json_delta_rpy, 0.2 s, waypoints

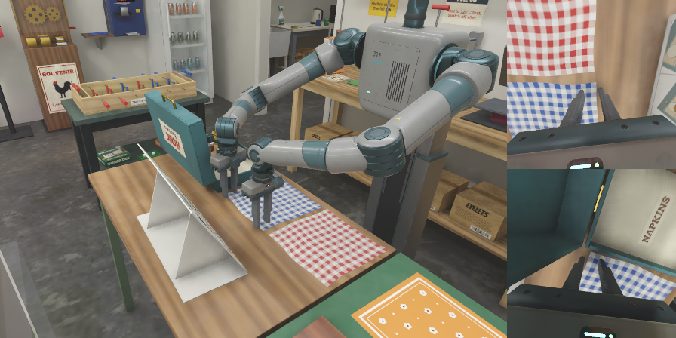R 620 -223 818, -2 0 -100, -97 -23 2, 34. L 615 -11 819, -2 0 -100, 99 16 -2, 35. Base. Camera 1138 751 1526, -47 -74 -48, -85 53 2

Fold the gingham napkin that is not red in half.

{"right": {"position": {"x": -0.4, "y": -0.3, "z": -9.4}, "rotation": {"roll": 0.2, "pitch": -0.2, "yaw": 0.3}}, "left": {"position": {"x": -0.1, "y": 0.2, "z": -9.9}, "rotation": {"roll": -0.3, "pitch": -0.2, "yaw": 0.3}}, "base": {"forward": 0.1, "left": -0.1, "turn_left": 0.0}}
